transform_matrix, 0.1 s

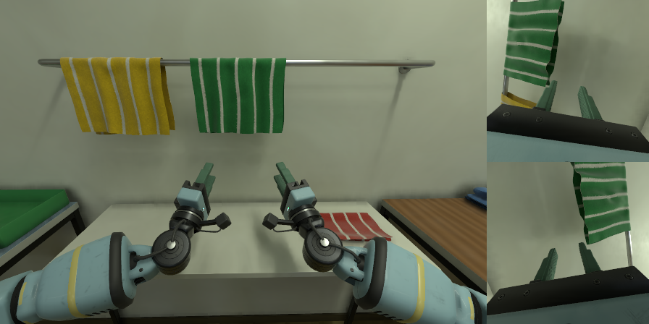R 714 -98 194, 88 27 40, -41 0 91, 42. L 710 92 195, 89 -22 39, 41 0 -91, 42. Base. Head 0 22. Camera 245 0 416, 93 0 -37, 0 -100 0
right matrix: -0.246 -0.415 0.876 0.714 0.962 0.004 0.272 -0.098 -0.117 0.910 0.398 0.194; gripper: 0.042
left matrix: -0.205 0.406 0.891 0.710 -0.974 0.002 -0.225 0.092 -0.093 -0.914 0.395 0.195; gripper: 0.042
base: 0.000 0.000 0.000
head: 0.001 0.383

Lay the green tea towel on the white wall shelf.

right matrix: -0.228 -0.538 0.812 0.723 0.963 -0.004 0.268 -0.093 -0.141 0.843 0.519 0.210
left matrix: -0.198 0.529 0.825 0.720 -0.972 0.006 -0.236 0.095 -0.130 -0.849 0.513 0.209
